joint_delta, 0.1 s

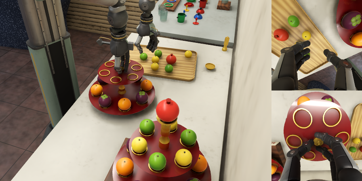R joints 91 5 -111 95 -67 1 56, 450 34 981, -3 3 -100, -54 84 5, 24, tips 0 -16 145, 23 3 145, 0 25 148, -23 3 145. L joints 92 57 -125 125 -61 -17 -132, 370 282 942, 1 0 -100, -24 -97 0, 38, tips 0 29 145, 23 -26 147, 0 -27 147, -23 -27 146. Torso joints 885. Base. Camera 1129 -557 1585, -55 55 -63, 71 70 0

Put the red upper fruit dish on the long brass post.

R500500500500500500500502t500499500i500502500m500500500r500502500 L500500500500500500500501t500500500i500500500m500500500r500500500 B500500500
